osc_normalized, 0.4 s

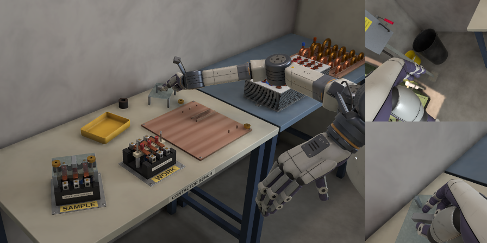R 609 -793 55, 71 -34 -61, -43 -90 0, 9, tips 14 30 124, 15 64 125, 7 44 68, -10 40 61, -22 39 55. L 527 337 390, 0 0 -100, -100 0 0, 96, tips 15 12 123, 21 -106 124, 4 -106 125, -13 -107 122, -28 -104 102. Base. Camera 836 895 904, -16 -84 -51, -99 17 3

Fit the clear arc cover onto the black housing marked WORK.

[0.000, 0.000, 0.253, -0.172, 0.185, 0.061, 0.22, 0.005, -0.117, 0.000, 0.003, 0.121, 0.001, -0.006, -0.006, 0.035, 0.001, 0.001, 0.012, 0.006, 0.002, 0.010, 0.000, 0.000, 0.000, 0.000, 0.000, 0.000, -1.00, 0.000, 0.000, 0.000, 0.000, 0.000, 0.000, 0.000, 0.000, 0.000, 0.000, 0.000, 0.000, 0.000, 0.000, 0.000, 0.000, 0.000, 0.000]
